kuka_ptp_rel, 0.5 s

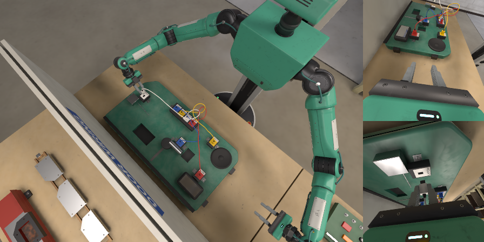R joints 29 51 -15 77 -91 98 94, 577 -459 141, -2 58 -81, -100 -2 0, 21. L joints 40 51 -18 61 -73 104 91, 610 480 210, 1 -83 -57, -100 -2 1, 42. Torso joints 719. Base. Camera 791 125 1145, -23 -24 -94, -71 71 0

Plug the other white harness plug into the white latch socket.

R: PTP_REL {A1 -0.19, A2 0.02, A3 0.08, A4 0.29, A5 0.03, A6 -0.06, A7 0.18}
R: GRIP(0.0)
